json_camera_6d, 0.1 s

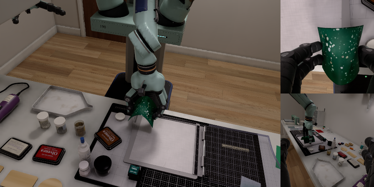R -401 -314 930, 62 59 -53, -77 29 -58, 152, tips 0 -92 177, 15 90 178, -15 90 178. L 36 65 867, 8 80 59, -97 -7 23, 72, tips 0 75 176, 15 -19 178, -15 -19 178. Camera 690, 5 -76 -65
{"right": {"position": [-0.401, -0.314, 0.930], "rotation": [0.187, -0.759, -0.624, -0.766, 0.285, -0.576], "gripper": 0.152, "thumb": [0.000, -0.092, 0.177], "index": [0.015, 0.090, 0.178], "middle": [-0.015, 0.090, 0.178]}, "left": {"position": [0.036, 0.065, 0.867], "rotation": [-0.229, 0.595, -0.770, -0.970, -0.074, 0.231], "gripper": 0.072, "thumb": [0.000, 0.075, 0.176], "index": [0.015, -0.019, 0.178], "middle": [-0.015, -0.019, 0.178]}}

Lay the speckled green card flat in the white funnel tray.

{"right": {"position": [-0.401, -0.314, 0.930], "rotation": [0.187, -0.759, -0.624, -0.766, 0.285, -0.576], "gripper": 0.152, "thumb": [0.000, -0.092, 0.177], "index": [0.015, 0.090, 0.178], "middle": [-0.015, 0.090, 0.178]}, "left": {"position": [-0.016, 0.052, 0.877], "rotation": [-0.237, 0.587, -0.774, -0.969, -0.082, 0.234], "gripper": 0.071, "thumb": [0.000, 0.075, 0.177], "index": [0.015, -0.019, 0.178], "middle": [-0.015, -0.019, 0.178]}}
